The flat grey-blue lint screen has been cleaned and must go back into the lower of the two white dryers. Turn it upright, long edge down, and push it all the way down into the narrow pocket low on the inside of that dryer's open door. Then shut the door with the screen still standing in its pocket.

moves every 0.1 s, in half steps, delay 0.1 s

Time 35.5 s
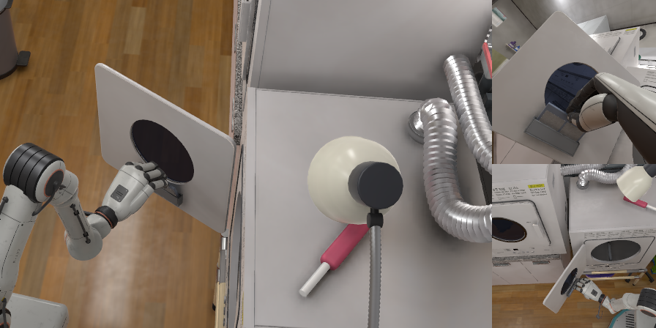C551 R470926583549557565534418546000t521559676i530574678m506572677r482574673l461577655e416819495

R508498521500510500500
R509498513
R509498509502502498500
R507496507
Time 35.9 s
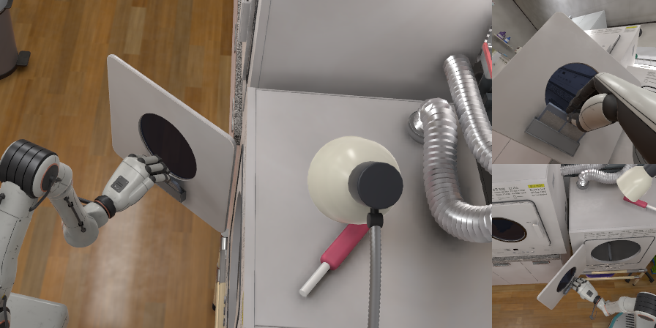C551 R472926587553558562537418544000t521558676i530574678m506572677r482574673l461577655e415820497

R504498504500500500500i500497499m500499500r500496500l500496500
Rt501505498r500499500l501500500
Ri499495499m500498500r500496500l501497500
hold
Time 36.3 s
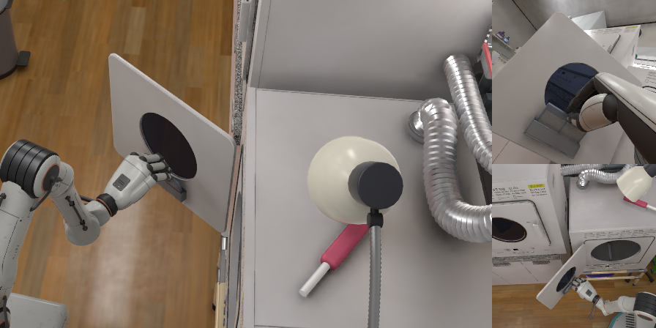C551 R473926588553557562537418544000t521558676i531574678m506572678r482572673l461575655e415820497

R502500500t501505499
R506500502l500499500
R509502507
R511508507
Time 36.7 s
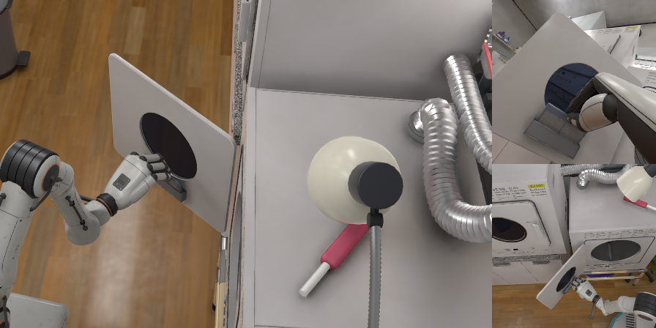C551 R473926589553557562537418544000t521558676i530573678m506572678r482570673l461573655e415820497

R510512505
R506514502
R502518500
R500522498
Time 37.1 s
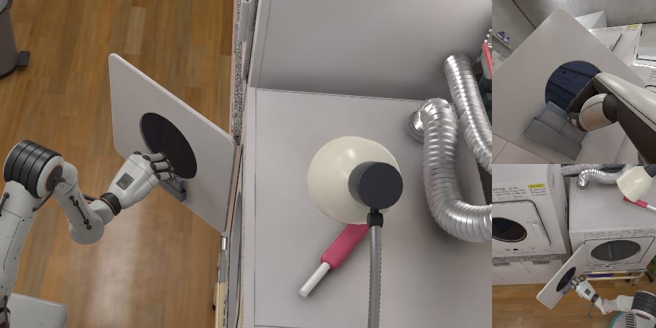C551 R475928590553557563537418544000t520559676i530573679m506574679r482570673l461573655e417823499

R502522498
R502520500
R502522502
R502524500t501502500i500496499m500497499
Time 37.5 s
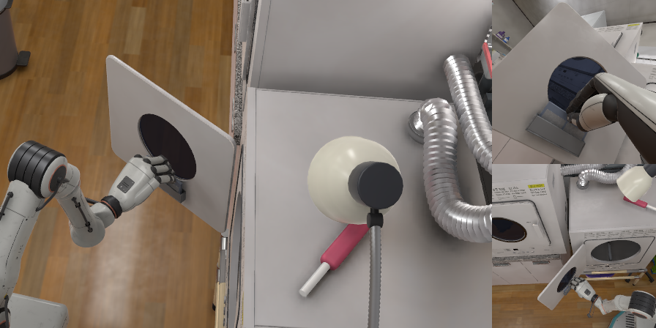C551 R475931591554556563536417543000t520559676i530574679m506575679r482570673l461573655e418826502

R502526498m500495498
hold
R502520496t501502499
hold
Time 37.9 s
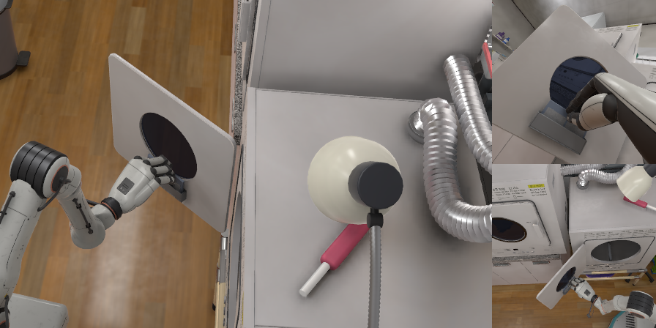C551 R475933591554555563535417543000t520559676i530575679m505582682r482570673l461573655e418827503

hold
Rt501502499i499494498m501489495
Rt501504499i499493497
Rt501503499
R502514496t501501500i499495498
